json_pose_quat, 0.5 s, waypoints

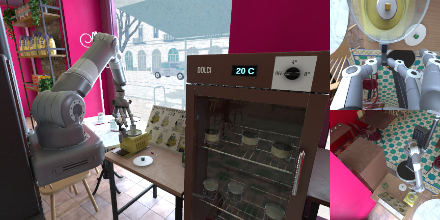R 463 464 238, -14 -10 -98, 25 -97 7, 9, tips 0 -19 175, 30 95 176, 0 14 177, -30 102 174. Base. Camera -32 -650 639, 60 76 -26, 78 -62 -1
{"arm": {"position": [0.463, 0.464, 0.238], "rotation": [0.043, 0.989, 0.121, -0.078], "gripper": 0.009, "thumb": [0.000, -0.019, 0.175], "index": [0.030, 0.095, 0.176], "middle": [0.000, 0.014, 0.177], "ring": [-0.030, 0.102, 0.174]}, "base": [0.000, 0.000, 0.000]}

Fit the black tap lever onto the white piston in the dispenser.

{"arm": {"position": [0.465, 0.463, 0.229], "rotation": [0.033, 0.989, 0.123, -0.079], "gripper": 0.000, "thumb": [0.000, 0.002, 0.166], "index": [0.030, 0.094, 0.176], "middle": [0.000, -0.019, 0.160], "ring": [-0.030, 0.108, 0.170]}}
